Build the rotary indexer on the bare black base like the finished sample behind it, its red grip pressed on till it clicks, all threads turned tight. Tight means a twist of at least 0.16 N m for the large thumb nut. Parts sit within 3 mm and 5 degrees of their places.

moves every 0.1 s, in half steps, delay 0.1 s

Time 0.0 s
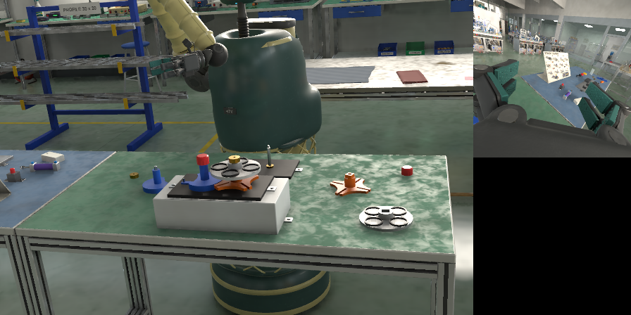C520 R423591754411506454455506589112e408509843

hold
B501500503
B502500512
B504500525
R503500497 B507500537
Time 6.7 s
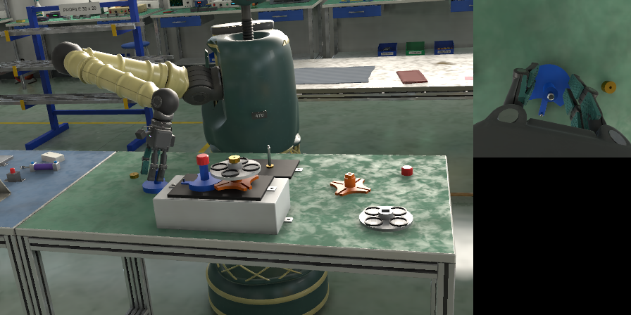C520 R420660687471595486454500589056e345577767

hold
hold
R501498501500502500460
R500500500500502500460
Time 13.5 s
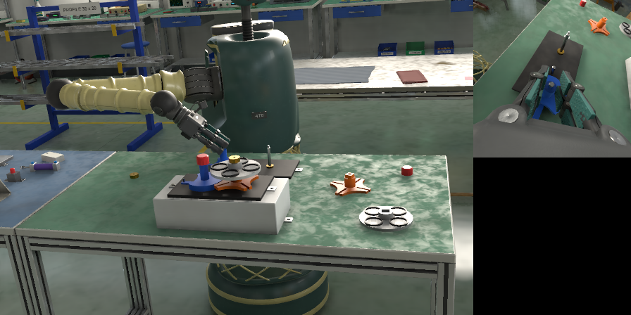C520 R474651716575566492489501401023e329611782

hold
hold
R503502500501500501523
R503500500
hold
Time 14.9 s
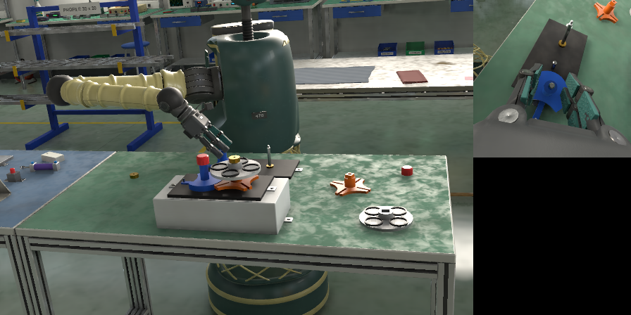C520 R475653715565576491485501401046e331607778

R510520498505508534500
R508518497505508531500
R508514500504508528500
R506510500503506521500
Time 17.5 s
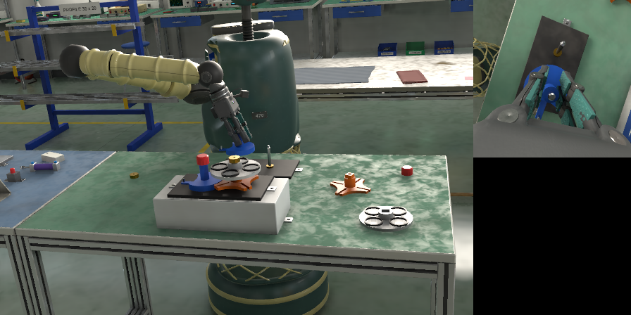C520 R494646712536593492478500402023e359577749

hold
R500500500500498500500
R501498501
hold
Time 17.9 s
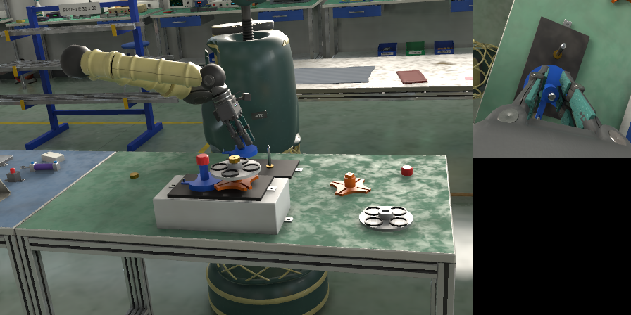C520 R494647712537593492478500402023e359577749

R500502500
R501514501
R501524501e502514491
R501526501
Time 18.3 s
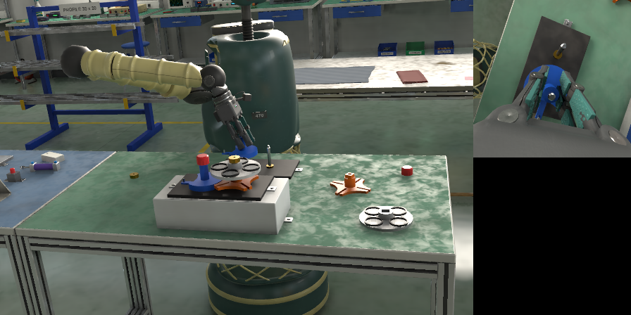C520 R495648712537593492479500402023e359578748

R500522500
R501514501
hold
hold
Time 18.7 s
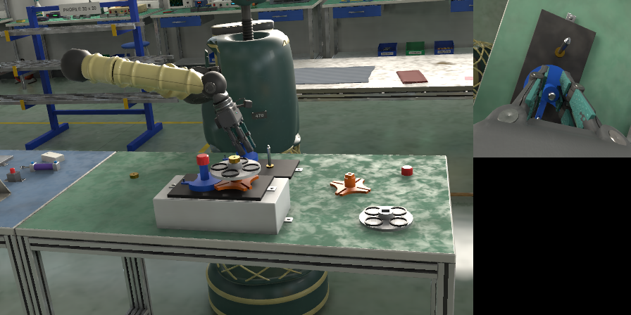C520 R495654712537593492479500402023e359580747

hold
R500510500500498500500
R500524500
R500528500
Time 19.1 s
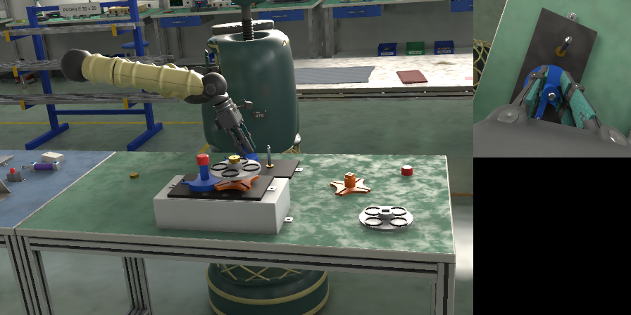C520 R495655712537593492480500402023e359580747

R500524500
hold
R501502501
hold
hold
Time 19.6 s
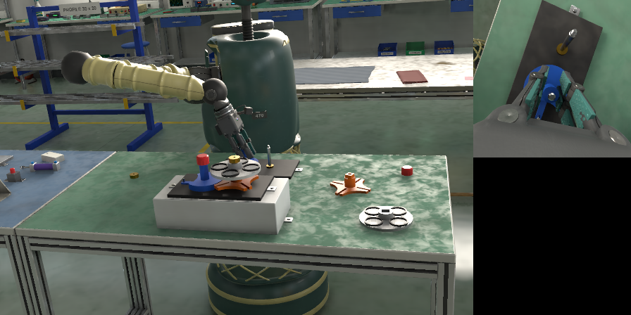C520 R495659712537593492480500402023e359582746

R501502501500500500514
hold
hold
R500498500
hold
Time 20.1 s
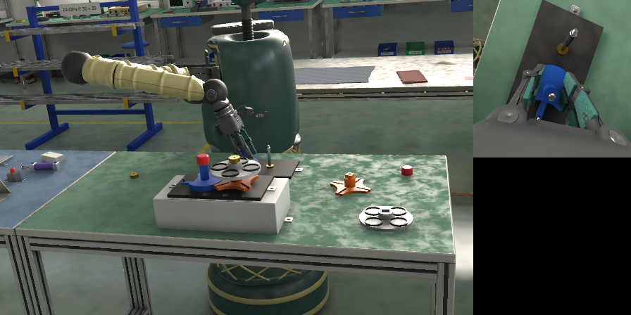C520 R495659712537593492480500402037e359582746

hold
hold
hold
R517478496500502500528
R536460489500504500500
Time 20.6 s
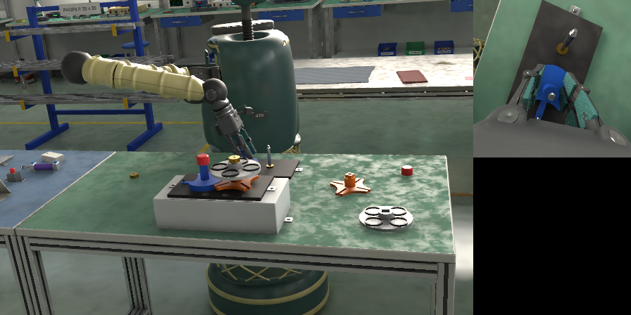C520 R496657712537592492479500402042e360581745

R564468482500508500500
R586486475500510500500
R599496470500512500500
R602500470500512500500e603470439
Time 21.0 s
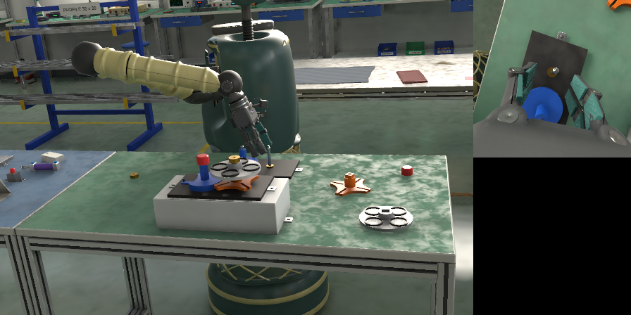C520 R510653708536593490473500404065e372574738

R600502471500512500500
R599502470499512499500
R599500470499512499500
R599500470499512499500
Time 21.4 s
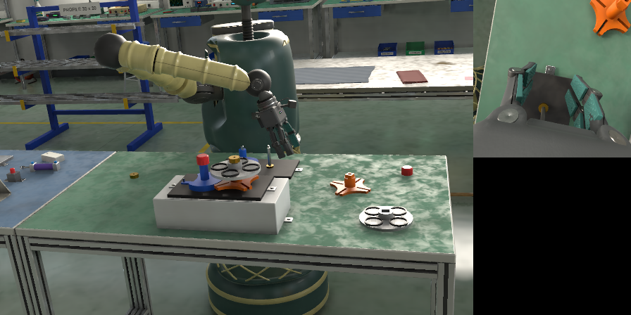C520 R532653701535593487465500406065e395567726

R600500469499512499500
R599502470499512499500
R599500470499512499500
R599500470499512499500
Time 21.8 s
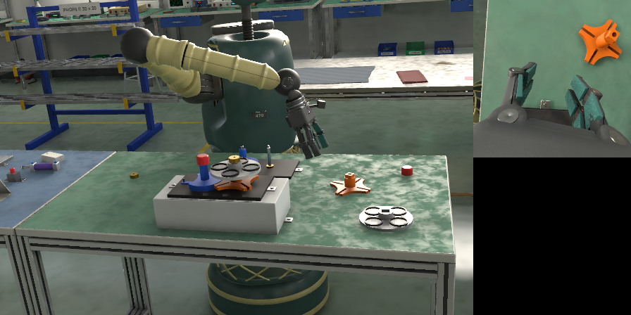C520 R554654695533593484456500410065e418564719

R599500470499514499500
R599502470499514499500
R600502469499512499500
R600502469499512499500
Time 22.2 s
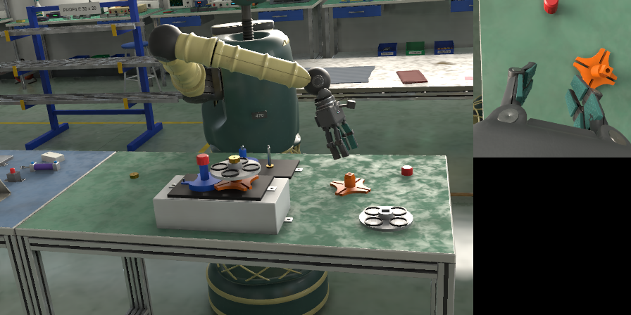C520 R578654687531593481447500415065e447564714

R600500469499512499500
R599498470499512499500
R597500469499512499500
R597502469499512499500
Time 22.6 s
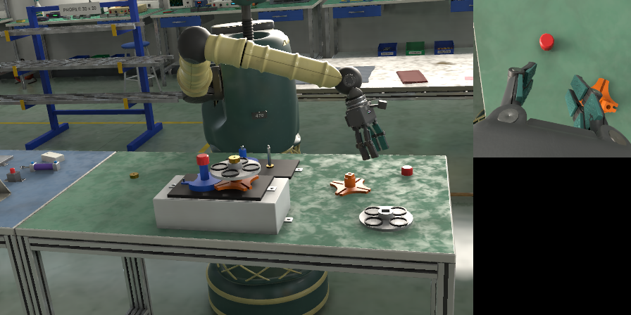C520 R600654681530593478440501420065e469568714

R595502469497512500500
R586504472496512499500
R564510479497508497500
R537516485499506499500
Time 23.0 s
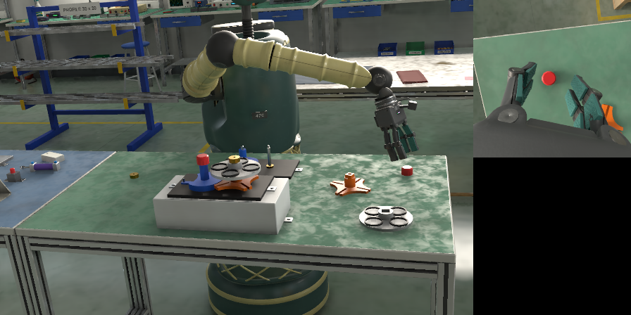C520 R617655676528593475434500425065e485572716

R515512492
hold
R499498499
hold
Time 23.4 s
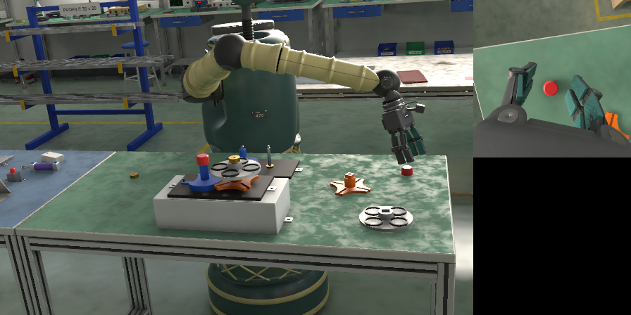C520 R620657675528593475433500426065e491575716

hold
hold
R499498501
hold
hold
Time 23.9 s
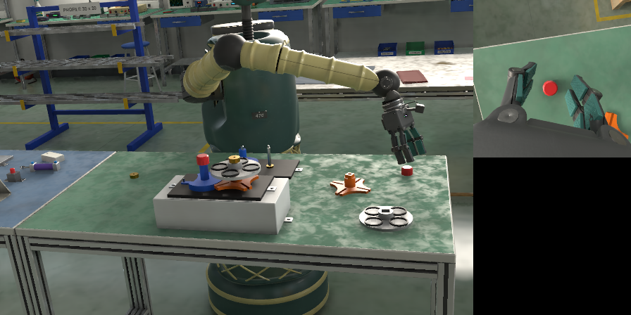C520 R620657674528593474433500426065e491575716

hold
R497522497
R497542495
R497544495
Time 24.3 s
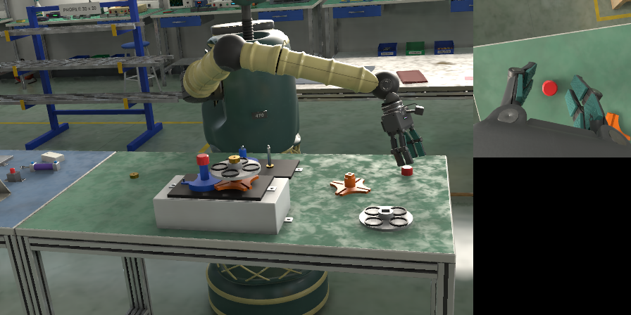C520 R620660674528593474433500426065e491576716

R499532499
R499516501
hold
hold
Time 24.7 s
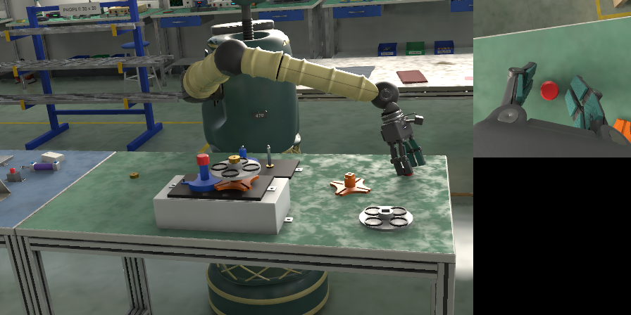C520 R619666674528593475433500426065e491579715

R500498500500500500460
R500498500500500500460
R500500500500500500460
R500500500500500500460
R500500500500500500490
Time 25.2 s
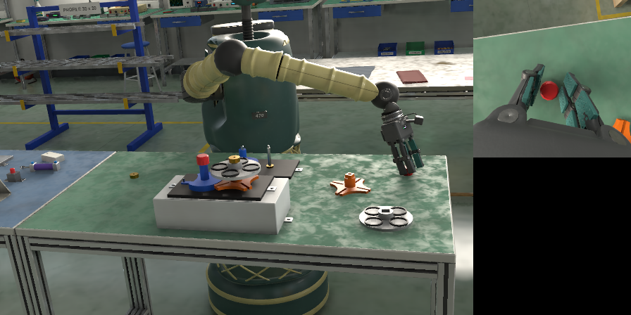C520 R619665674528593475433500426032e491579715

R500500500500500500490
R499496501500500500490
R489474503
R474452509500502500500
R442452518500506500500
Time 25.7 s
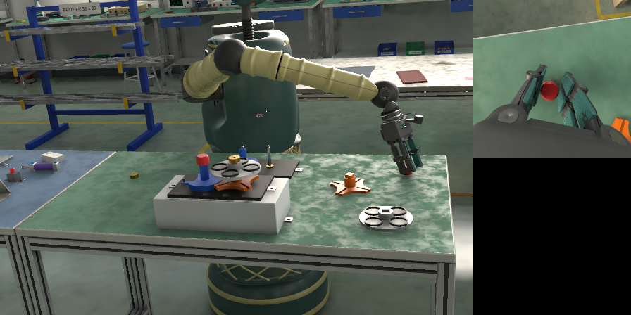C520 R619664674528593474433500426032e490578715

R415466526500510500500
R402476528501510501500
R397482532501512501500
R397484532501512501500
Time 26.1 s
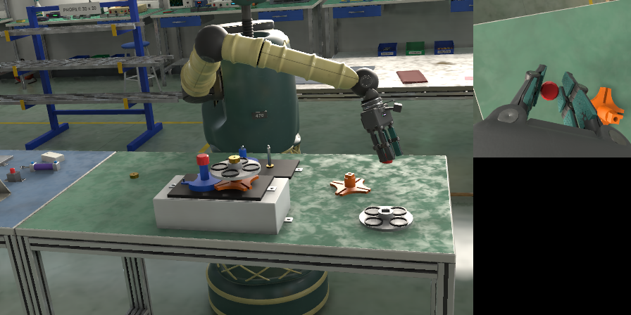C520 R602655679527592472428500430032e474566716

R398484530501510501500
R397484529503510503500
R396486530503512503500
R397484532501512501500
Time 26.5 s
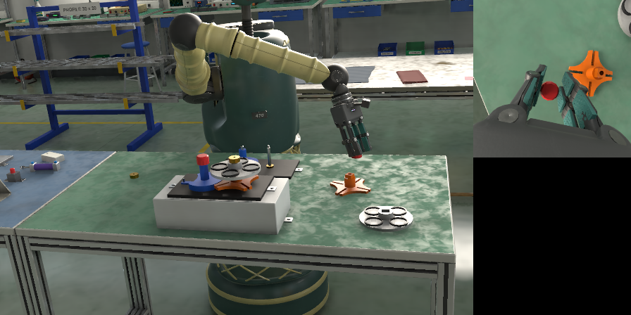C520 R580652685524592470423500437032e455556719

R397484532501512501500
R398484530501512501500
R398484530501512501500
R398484530501512501500
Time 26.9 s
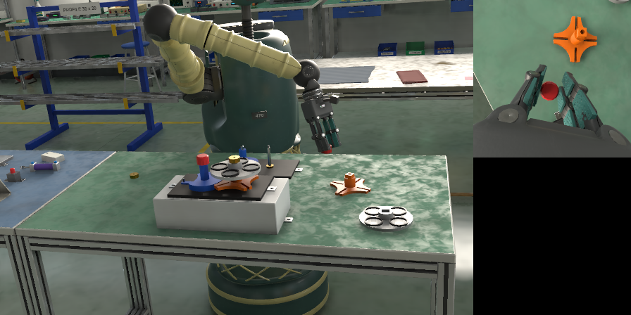C520 R557648692522592468417500444032e435548725

R396486530501512501500
R396484530500512503500
R398484530500512503500
R398484530503510503500
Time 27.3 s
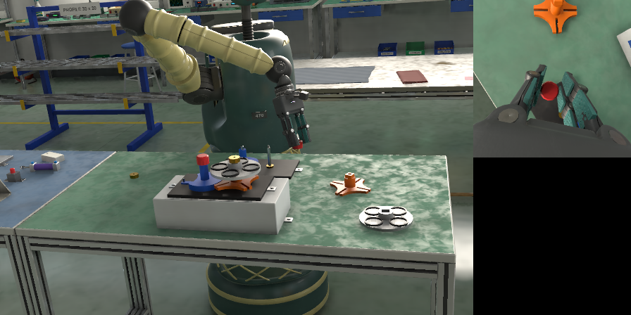C520 R532644699519592466412500452032e410542737

R398484530503510503500
R397486529501512501500
R398486530501512501500
R402488528501512501500
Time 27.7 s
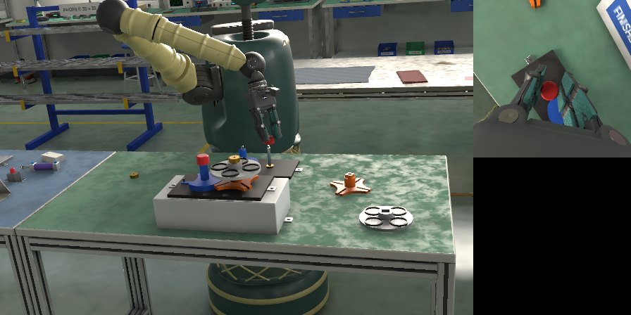C520 R512641705516592465409501458032e394542745

R412496526500512503500
R439510518
R468520509501504501500
R487518502
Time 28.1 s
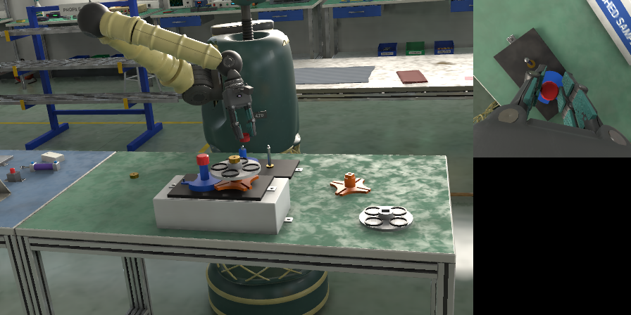C520 R494640710514592464406500465032e377545756

hold
hold
R501500501
hold
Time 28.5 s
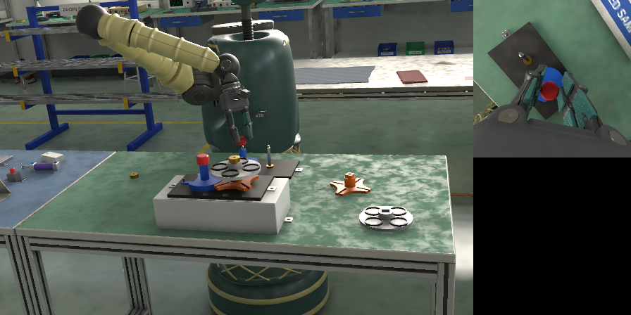C520 R493643711513593465406500466032e376546756

R500510500
R500520500
R501522499
R501520499
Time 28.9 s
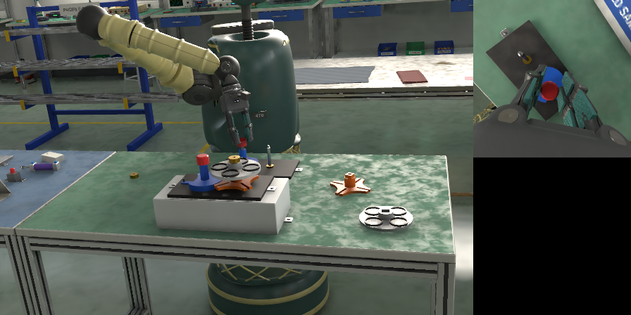C520 R492645711513593465406500466032e376547755

R500518500
R501516501
R500522500
R500528500
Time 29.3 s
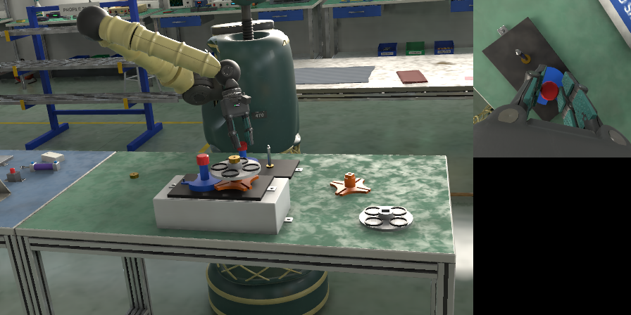C520 R493648710513593465406500466032e377547754

hold
R500530500501500501500
hold
hold
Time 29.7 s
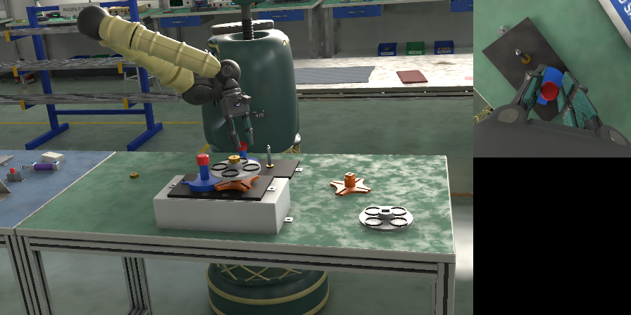C520 R493648710513593465406500466032e377547754

R500518500
R500508500
R500498500
R500490500
R500488500
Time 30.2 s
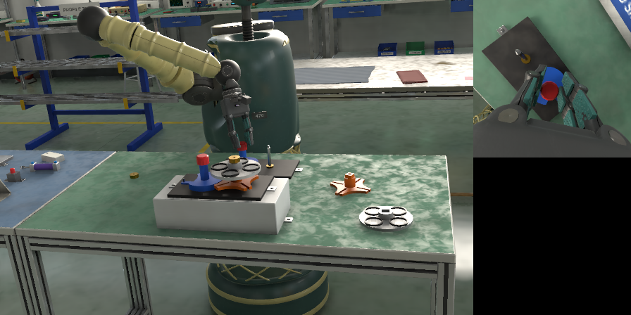C520 R493648710513593465406500466032e377547754

hold
hold
hold
R501504501
R501510501
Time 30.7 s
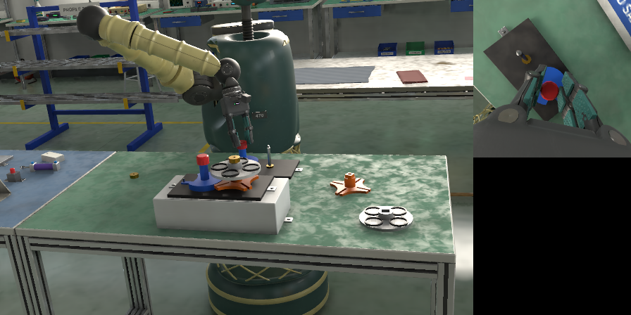C520 R493646710513593465406500466032e377547754

hold
hold
R500500500
hold
R500500500500500500514
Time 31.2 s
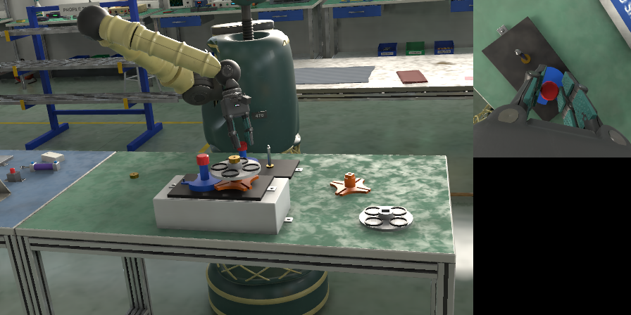C520 R493648710513593465406500466032e377547754

hold
hold
hold
hold
hold
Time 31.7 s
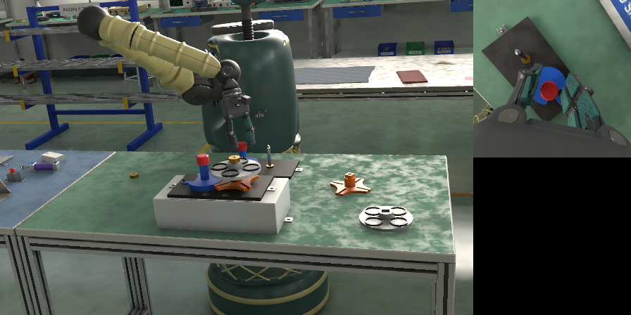C520 R493648710513593465406500466046e377547754

R510472495500498500518
R523450486
R549462469499494501500
R574488450499490501500
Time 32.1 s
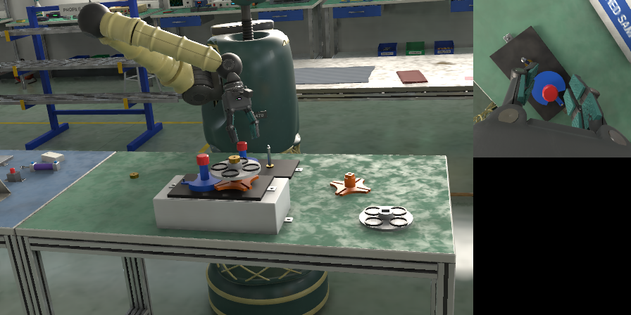C520 R496641708513593465406500465064e378545755

R587504438499488499500
R589508440497488497500
R586510443497488497500
R587510441499488499500
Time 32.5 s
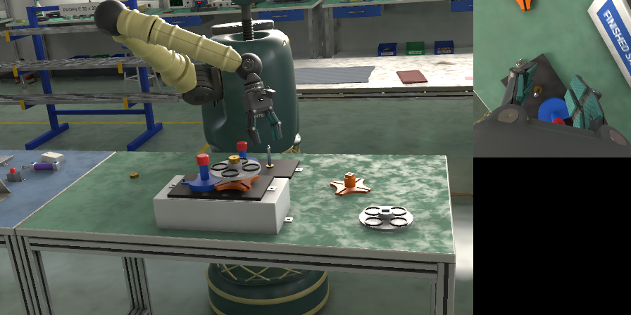C520 R514641695516592465410500457064e395543744

R589512440499488499500e573522445
R587512441497488497500
R586512440497488497500
R587510438497488497500
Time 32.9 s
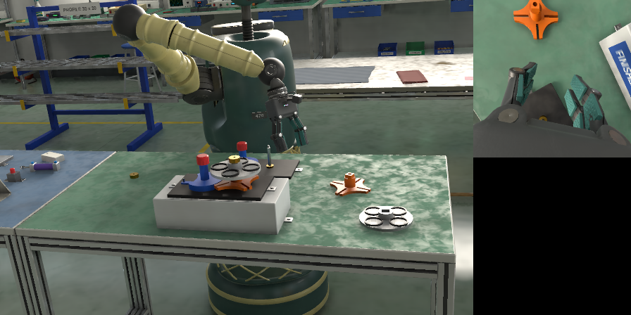C520 R533644682520592467414500449064e412547732

R589512440497488497500
R587512441497488497500
R586510440497488497500
R586510440497488497500
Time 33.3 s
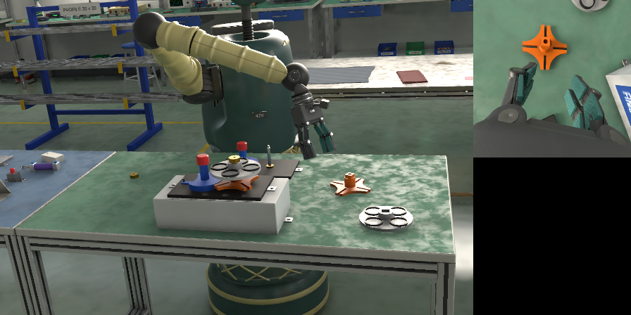C520 R553646669523592468419500441064e429554722

R583512443497488497500
R576514447497490497500
R556518461497494497500
R534520477496496499500
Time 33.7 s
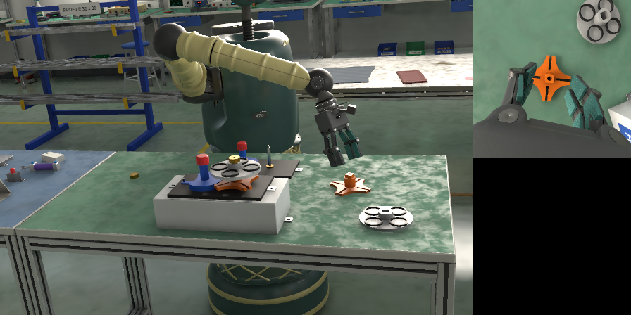C520 R571650657527591470424500435064e447564714

R513512488
hold
hold
hold
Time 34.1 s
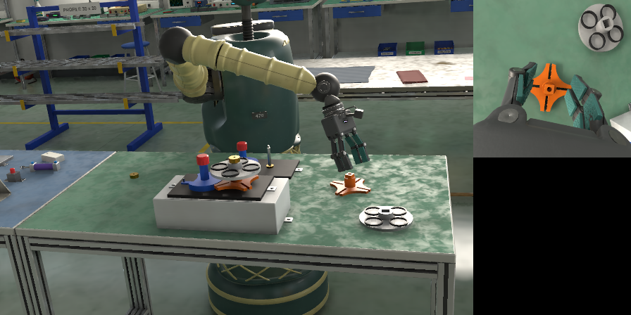C520 R573651655527591468425500434064e449566713

R499528499
R497554497
R497560497
R499544499
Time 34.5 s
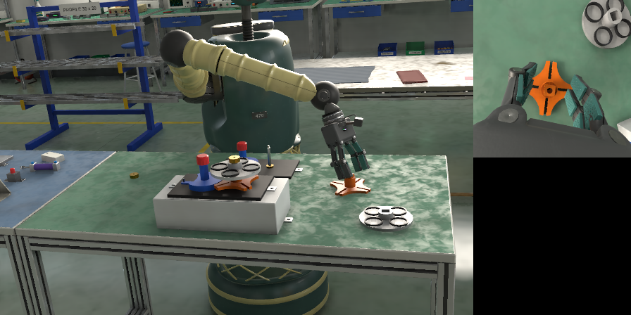C520 R573659655527591468425500434064e450568712

R499524501
hold
hold
hold
R501500501500500500460
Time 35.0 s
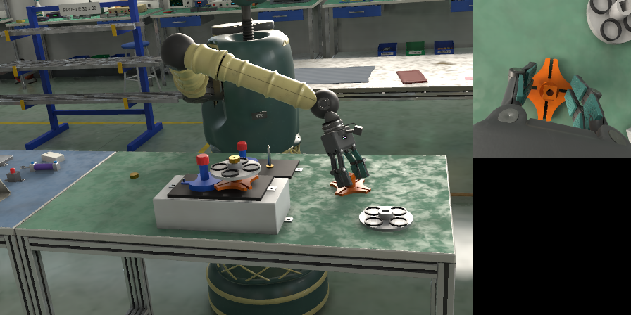C520 R572664655527591468425500434064e450570711

R501500501500500500460
R500500500500500500460
R500498500500500500460
R500500500500500500490
